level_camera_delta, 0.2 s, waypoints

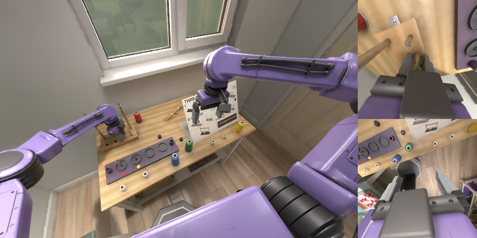R 112 354 317, 0 100 0, 95 0 31, 94. L -356 629 409, 0 100 1, -5 1 -100, 32. Base. Camera 699, 0 76 65, 100 0 0

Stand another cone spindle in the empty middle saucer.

R500500500 L500500500500500500468 B500500500
